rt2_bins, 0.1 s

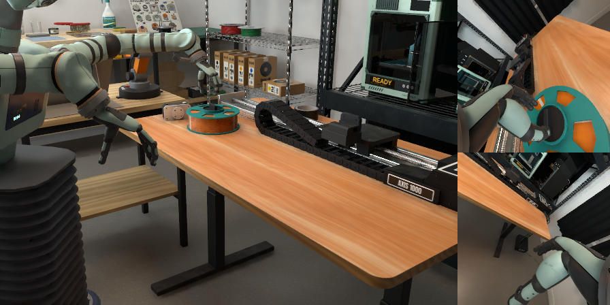R 516 -297 933, -1 0 -100, 98 19 -1, 81, tips 13 -11 103, 17 87 105, 3 90 105. L 531 559 877, 0 0 -100, -92 38 0, 42, tips 13 -12 104, 17 -67 105, 4 -67 105. Base. Camera 833 -1156 1273, -12 93 -34, 99 13 0

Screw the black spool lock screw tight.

0 128 128 128 128 128 128 0 128 128 128 128 128 128 128 128 128 118 121 138 128 128 128 122 128 128 128 128 128 128 128 128 128 128 128 128
